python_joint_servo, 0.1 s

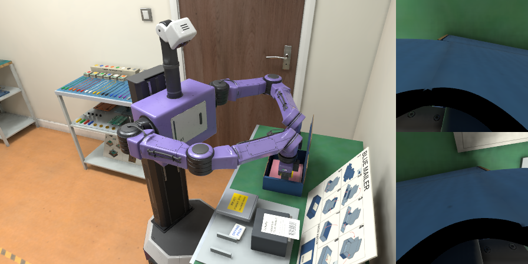R joints 88 -12 89 54 -57 -105 75, 509 144 807, -1 3 -100, 40 -91 -3, 0. L joints 80 69 97 117 -60 -105 105, 451 273 805, 2 -4 -100, 41 -91 4, 0. Torso joints 622. Base. Camera 912 -677 1641, -62 57 -55, 71 70 -7
right.servo_j([1.528, -0.213, 1.562, 0.935, -1.002, -1.837, 1.313])
right.gripper.move(0.000)
left.servo_j([1.402, 1.209, 1.688, 2.039, -1.050, -1.841, 1.830])
left.gripper.move(0.000)
torso.move(0.622)
base.move(0.000, 0.000, 0.000)

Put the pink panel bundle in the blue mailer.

right.servo_j([1.513, -0.205, 1.555, 0.947, -1.018, -1.805, 1.300])
left.servo_j([1.384, 1.211, 1.685, 2.039, -1.076, -1.803, 1.809])
